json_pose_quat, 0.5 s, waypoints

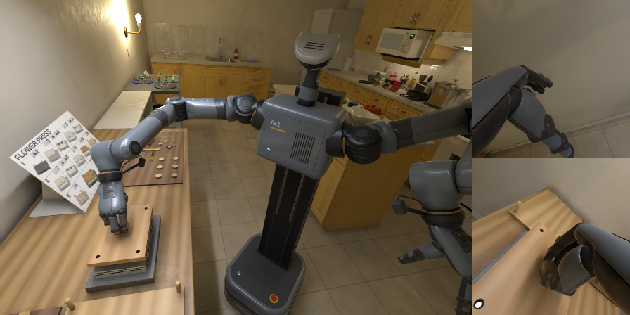R 632 -294 993, 1 2 -100, 61 79 2, 20, tips 16 28 123, 25 65 125, 6 64 125, -14 43 56. L 380 443 1116, -1 0 -100, -50 -87 1, 96, tips 17 13 122, 29 -106 123, 6 -107 125, -18 -107 121. Camera 839 223 1548, -72 -45 -53, -57 82 8
{"right": {"position": [0.632, -0.294, 0.993], "rotation": [0.002, 0.321, 0.947, 0.012], "gripper": 0.020, "thumb": [0.016, 0.028, 0.123], "index": [0.025, 0.065, 0.125], "middle": [0.006, 0.064, 0.125], "ring": [-0.014, 0.043, 0.056]}, "left": {"position": [0.380, 0.443, 1.116], "rotation": [0.003, 0.966, -0.260, -0.004], "gripper": 0.096, "thumb": [0.017, 0.013, 0.122], "index": [0.029, -0.106, 0.123], "middle": [0.006, -0.107, 0.125], "ring": [-0.018, -0.107, 0.121]}}

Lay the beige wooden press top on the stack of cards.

{"right": {"position": [0.631, -0.294, 0.969], "gripper": 0.005, "thumb": [0.021, 0.059, 0.111], "index": [0.023, 0.046, 0.118], "middle": [0.006, 0.049, 0.118], "ring": [-0.013, 0.043, 0.056]}, "left": {"position": [0.379, 0.443, 1.116]}}
